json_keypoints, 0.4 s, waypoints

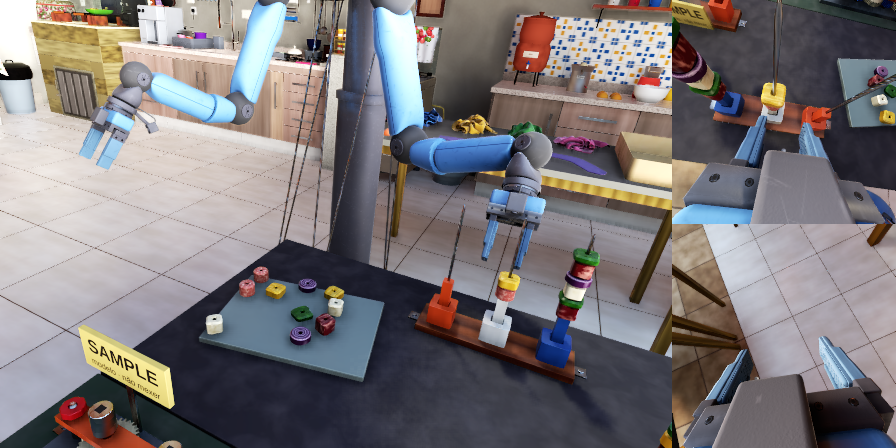R 651 -215 189, 58 0 -82, 0 -100 0, 94. L 293 678 153, 62 17 -77, 26 -97 0, 47. Base. Camera 1034 890 536, -69 -58 -43, -66 75 6
{"right": {"points": [581.4, -215.0, 286.9, 650.7, -157.8, 189.1, 650.6, -271.8, 188.7]}, "left": {"points": [219.1, 657.5, 244.9, 302.2, 645.5, 152.8, 284.8, 710.2, 153.0]}, "base": [0.0, 0.0, 0.000]}

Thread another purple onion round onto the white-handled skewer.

{"right": {"points": [582.0, -215.4, 286.3, 651.3, -158.1, 188.5, 651.2, -272.1, 188.0]}, "left": {"points": [292.3, 512.6, 210.6, 375.0, 500.2, 118.3, 357.7, 564.8, 118.4]}, "base": [0.0, -0.1, 0.000]}
